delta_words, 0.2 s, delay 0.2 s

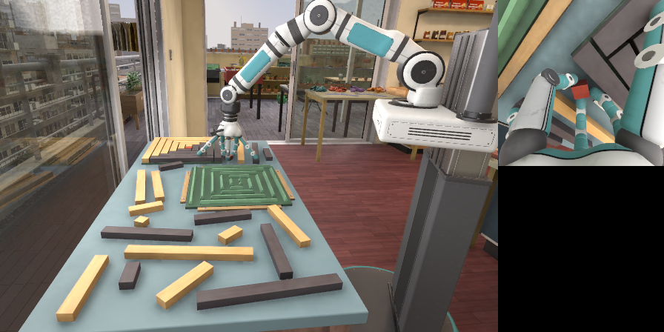R -74 408 1179, -4 100 1, 0 -1 100, 30, tips 0 -22 146, 113 -37 128, 14 19 147, -14 19 147, -114 -37 128. Base. Camera 424, 1 36 93, 100 -3 0

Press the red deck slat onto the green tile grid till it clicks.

R right 1 down 2 tipaway 0 close 24t500513494i494502505m492490494r508490494l506502505
